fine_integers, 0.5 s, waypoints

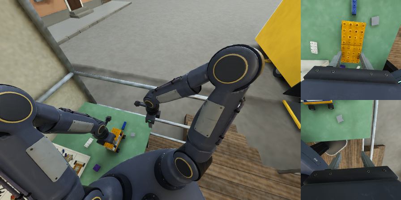R 331 -140 201, 0 0 -100, 82 -57 0, 62. L 327 144 119, 0 0 -100, -60 -80 0, 57. Base. Camera 43 -26 805, 58 -21 -79, -34 -94 0
33059,-14005,20123,-27760,-14618,-12,6170,32721,14369,11855,-29788,9948,-49,5667,0,0,0

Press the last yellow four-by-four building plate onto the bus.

33066,-13991,20117,-27765,-14619,4,6170,32551,14487,10623,-29774,9939,70,4669,3,0,-4
